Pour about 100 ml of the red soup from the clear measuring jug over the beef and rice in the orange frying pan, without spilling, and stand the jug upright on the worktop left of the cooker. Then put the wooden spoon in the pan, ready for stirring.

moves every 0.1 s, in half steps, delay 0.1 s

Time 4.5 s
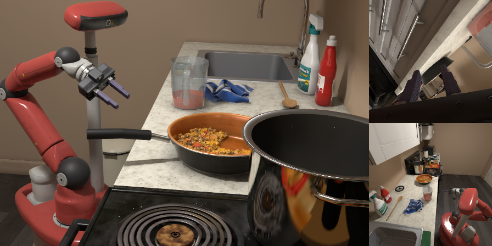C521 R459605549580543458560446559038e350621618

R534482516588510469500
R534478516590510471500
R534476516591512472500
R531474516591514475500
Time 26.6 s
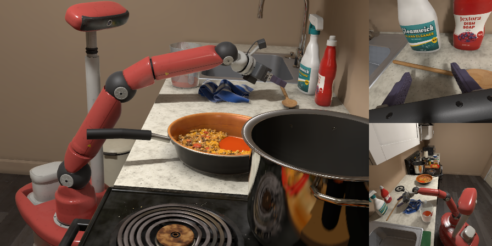C521 R585602604581547535539501408077e452602576

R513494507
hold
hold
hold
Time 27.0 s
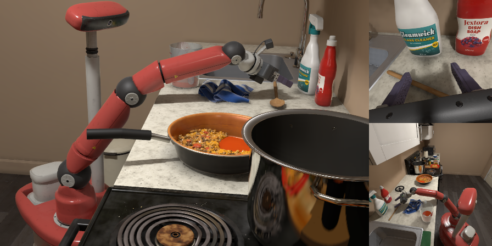C521 R589602605581547536540500408077e460607577

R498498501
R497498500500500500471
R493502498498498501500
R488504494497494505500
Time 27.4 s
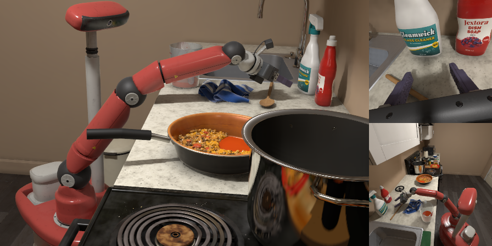C521 R589602605581547536540500408065e460607577

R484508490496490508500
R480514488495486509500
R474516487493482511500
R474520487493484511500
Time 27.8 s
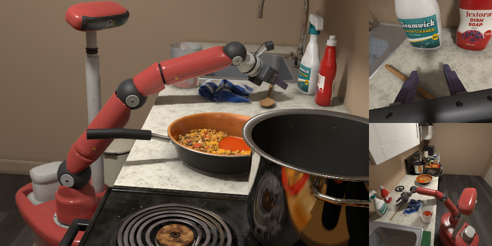C521 R585605603574553541548500412048e461607575

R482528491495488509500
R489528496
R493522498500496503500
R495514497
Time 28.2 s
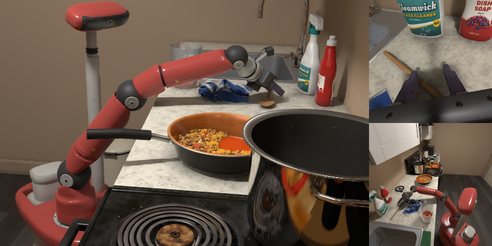C521 R582610602568558544554500416048e461608572

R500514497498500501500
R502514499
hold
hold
